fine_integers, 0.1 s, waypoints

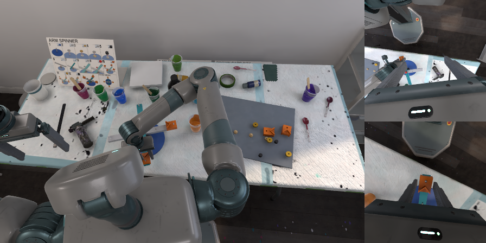R 382 31 105, 0 0 -100, -1 100 0, 54. L 303 277 484, 0 0 -100, 0 100 0, 128. Base. Camera -55 -139 1098, 51 -3 -86, -18 -98 -7
38200,3082,10514,-142,31413,-47,5407,30265,27689,48446,6,-31393,10,12800,0,0,0

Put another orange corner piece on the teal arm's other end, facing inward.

38153,3119,10986,-272,31389,-32,5407,30268,27718,48438,1,-31407,-7,12800,17,-7,12
